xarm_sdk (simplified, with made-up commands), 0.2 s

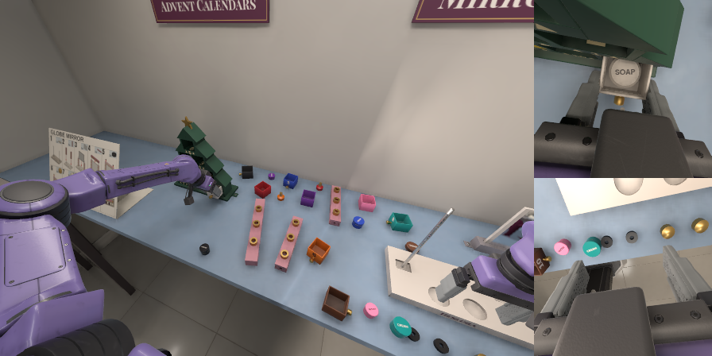R 428 -301 1019, 0 0 -100, 0 -100 0, 94. L 601 477 915, 47 0 -88, 0 -100 0, 53. Base. Camera 130 33 1468, 72 30 -62, 38 -93 0
right.set_servo_cartesian([428.1, -301.0, 1019.1, -180.0, 0.0, 0.0])
right.set_gripper_position(850)
left.set_servo_cartesian([601.2, 477.0, 915.1, -179.8, -27.9, 0.0])
left.set_gripper_position(478)
base.move(0.0, 0.0, 0.0)

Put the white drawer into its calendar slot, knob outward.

right.set_servo_cartesian([428.0, -301.3, 1019.0, -180.0, 0.0, 0.0])
left.set_servo_cartesian([608.9, 476.9, 915.9, -179.8, -28.1, 0.0])
left.set_gripper_position(456)
base.move(-0.2, 0.0, 0.0)
